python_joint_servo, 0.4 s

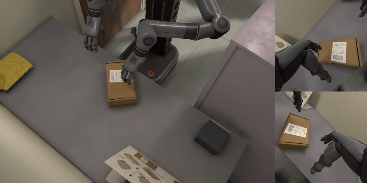R joints 54 46 -61 123 41 -82 69, 515 -6 193, -10 2 -100, 96 26 -9, 96, tips 17 -13 122, 29 106 123, 6 107 125, -18 107 121. L joints 29 63 -29 119 56 -81 38, 550 243 190, -20 3 -98, -96 17 21, 96, tips 17 13 122, 29 -106 123, 6 -107 124, -18 -107 121. Torso joints 651. Base. Camera 1022 601 1146, -37 -26 -89, -59 81 1
right.servo_j([0.936, 0.805, -1.069, 2.151, 0.714, -1.426, 1.198])
right.gripper.move(0.096)
right.move_thumb(0.017, -0.013, 0.122)
right.move_index(0.029, 0.106, 0.123)
right.move_middle(0.006, 0.107, 0.125)
right.move_ring(-0.018, 0.107, 0.121)
left.servo_j([0.506, 1.107, -0.512, 2.083, 0.974, -1.412, 0.672])
left.gripper.move(0.096)
left.move_thumb(0.017, 0.013, 0.122)
left.move_index(0.029, -0.106, 0.123)
left.move_middle(0.006, -0.107, 0.124)
left.move_ring(-0.018, -0.107, 0.121)
torso.move(0.651)
base.move(0.000, 0.000, 0.000)

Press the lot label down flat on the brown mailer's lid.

finish()
